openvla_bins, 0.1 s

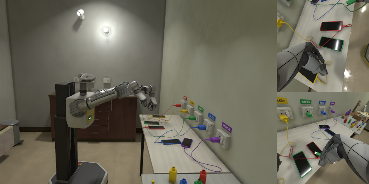R 66 141 1838, 18 88 44, 53 29 -80, 0, tips 19 45 123, 19 59 123, 7 49 68, -11 47 60. L 119 191 2030, -41 79 44, -65 -60 46, 0, tips 18 -41 122, 19 -61 124, 7 -47 80, -11 -44 72. Base. Camera 690, 4 -98 -19

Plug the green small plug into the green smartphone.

128 128 128 128 128 128 1 128 128 128 128 128 128 128 128 128 128 128 128 128 128 128 128 128 128 0 128 128 128 128 128 128 128 128 128 128 128 128 120 148 121
